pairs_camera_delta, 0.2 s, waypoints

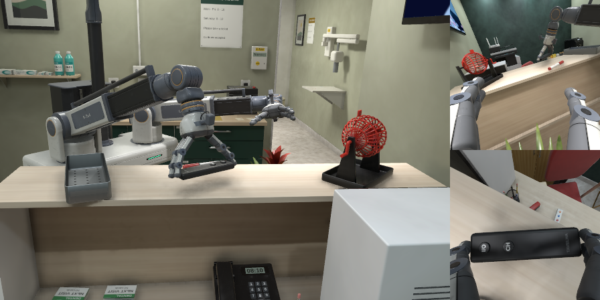R -49 51 945, 21 98 -6, -79 13 -60, 126, tips 0 -90 136, 12 89 137, -12 92 135. L 173 -114 1352, -16 36 -92, -96 17 24, 126, tips 0 75 145, 12 -74 147, -12 -74 147. Camera 381, 3 -95 -30

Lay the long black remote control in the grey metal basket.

R: position x=-40 y=-9 z=-4 rotation rx=-0.5 ry=-9.4 rz=-2.7 thumb thumb_x=+0 thumb_y=+13 thumb_z=+7 index index_x=+0 index_y=-11 index_z=+6 middle middle_x=+0 middle_y=-9 middle_z=+5 | L: position x=+0 y=+0 z=+0 rotation rx=+0.0 ry=+0.0 rz=-0.1
